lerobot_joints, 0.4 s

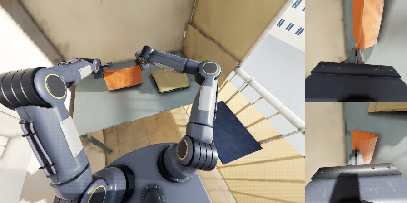R joints 25 61 66 77 80 -56 131, 711 -138 1039, 69 9 -72, -70 -17 -69, 3. L joints -25 46 -23 77 -12 18 101, 712 120 1038, 69 -7 -72, -71 8 -70, 4. Torso joints 539. Base. Camera 42 -23 1541, 54 -17 -83, -31 -95 0
{"right_j1.pos": 24.8, "right_j2.pos": 61.1, "right_j3.pos": 66.1, "right_j4.pos": 77.3, "right_j5.pos": 79.7, "right_j6.pos": -55.5, "right_j7.pos": 131.4, "right_grip.pos": 2, "left_j1.pos": -25.1, "left_j2.pos": 46.4, "left_j3.pos": -23.3, "left_j4.pos": 76.7, "left_j5.pos": -12.4, "left_j6.pos": 18.4, "left_j7.pos": 101.1, "left_grip.pos": 4, "t1.pos": 539.3, "forward.pos": 0.0, "left.pos": 0.0, "turn_left.pos": 0.0}

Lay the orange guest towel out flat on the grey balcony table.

{"right_j1.pos": 28.7, "right_j2.pos": 60.1, "right_j3.pos": 65.3, "right_j4.pos": 85.6, "right_j5.pos": 77.4, "right_j6.pos": -53.6, "right_j7.pos": 135.1, "right_grip.pos": 0, "left_j1.pos": -28.0, "left_j2.pos": 45.4, "left_j3.pos": -26.5, "left_j4.pos": 85.3, "left_j5.pos": -12.6, "left_j6.pos": 12.0, "left_j7.pos": 102.9, "left_grip.pos": 6, "t1.pos": 539.3, "forward.pos": -0.2, "left.pos": 0.0, "turn_left.pos": 0.0}
